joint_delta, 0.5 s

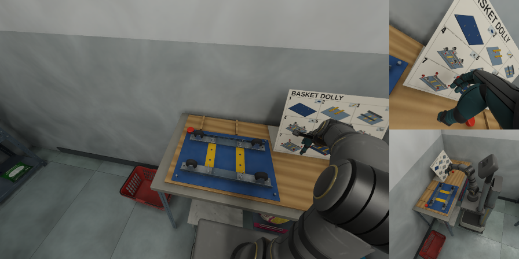R joints 18 10 -9 107 2 27 0, 490 -205 1000, 0 0 -100, 88 -47 0, 50, tips 12 8 105, 20 71 105, 5 71 105. Torso joints 520. Base. Head 11 45. Camera 19 174 1495, 69 14 -71, 19 -98 0

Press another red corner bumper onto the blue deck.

R724686541299704539196501t500500500i500500500m500501501
